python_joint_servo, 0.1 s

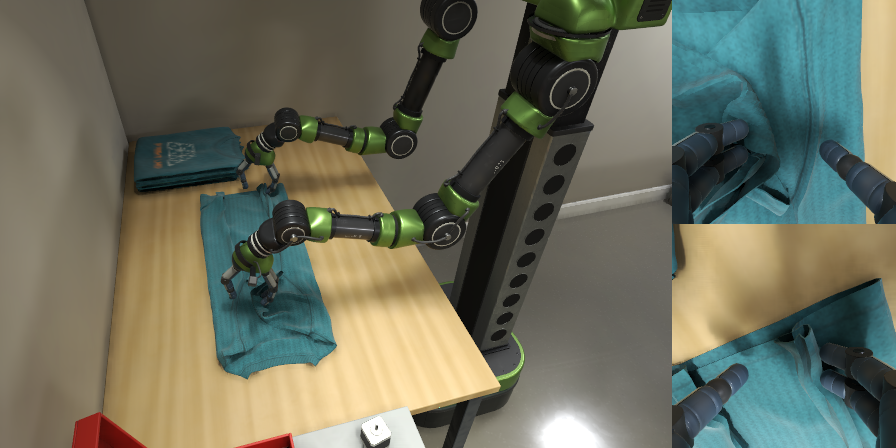R joints 4 10 99 -11 -62 -160, 623 -273 858, 17 2 -99, -92 36 -15, 56, tips 0 -37 146, 12 36 147, -12 36 146. L joints -3 24 82 7 -56 166, 714 177 871, 18 2 -98, 95 -25 17, 56, tips 0 37 145, 12 -36 147, -12 -36 147. Torso joints 609. Base. Camera 738 953 1716, -22 -74 -64, -96 28 1
right.servo_j([0.069, 0.180, 1.736, -0.194, -1.084, -2.795])
right.gripper.move(0.056)
right.move_thumb(0.000, -0.037, 0.146)
right.move_index(0.012, 0.036, 0.147)
right.move_middle(-0.012, 0.036, 0.146)
left.servo_j([-0.056, 0.412, 1.436, 0.126, -0.982, 2.901])
left.gripper.move(0.056)
left.move_thumb(0.000, 0.037, 0.145)
left.move_index(0.012, -0.036, 0.147)
left.move_middle(-0.012, -0.036, 0.147)
torso.move(0.609)
base.move(0.000, 0.000, 0.000)

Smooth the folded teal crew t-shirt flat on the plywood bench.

right.servo_j([0.072, 0.204, 1.684, -0.195, -0.994, -2.775])
left.servo_j([-0.062, 0.452, 1.361, 0.118, -0.917, 2.895])
